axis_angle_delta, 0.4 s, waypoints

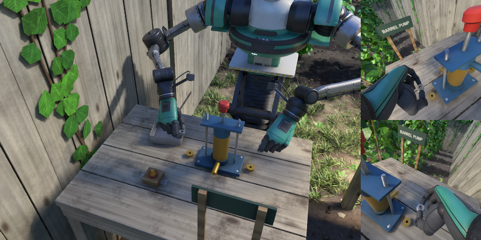R 524 -196 122, -6 37 -93, 99 15 -1, 7, tips 18 32 106, 18 62 108, 7 45 65, -10 42 58, -21 41 52. L 497 81 123, -7 -37 -93, -99 14 1, 6, tips 18 -31 106, 18 -62 108, 6 -44 67, -10 -42 59, -21 -41 54. Base. Camera 1278 115 833, -72 -30 -62, -36 93 -3

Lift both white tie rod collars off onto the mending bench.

right position: 1.5 -1.6 -8.9; rotation: -0.33 -0.74 -0.58 0.3; gripper: 0.0; thumb: 0.0 0.5 -0.2; index: 0.1 -0.6 -0.3; middle: 0.0 0.0 -0.2; ring: 0.0 0.1 -0.2; little: 0.0 0.0 -0.1
left position: -0.1 1.9 -9.0; rotation: 0.00 -0.51 0.86 0.2; gripper: 0.0; thumb: 0.0 -0.3 -0.1; index: 0.1 0.5 -0.2; middle: 0.0 0.0 -0.2; ring: 0.0 0.0 -0.1; little: 0.0 0.0 -0.1
base: 0.0 0.0 0.0
